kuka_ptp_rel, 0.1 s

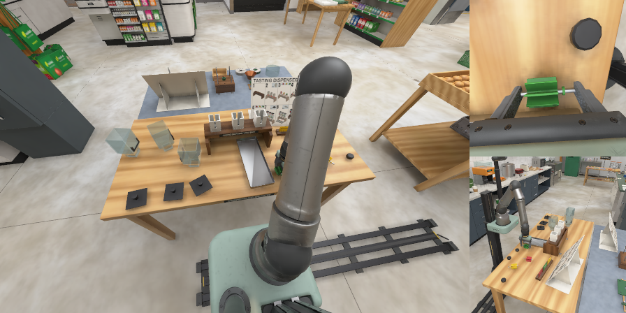R joints 18 36 -9 126 14 19 48, 404 -173 24, 0 -1 -100, -100 -6 0, 83. Torso joints 587. Base. Camera 6 138 740, 59 -10 -80, -16 -99 0

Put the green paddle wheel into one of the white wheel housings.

PTP_REL {A1 -0.51, A2 -0.90, A3 -0.47, A4 0.02, A5 -0.18, A6 0.90, A7 0.29}
GRIP(73.3)
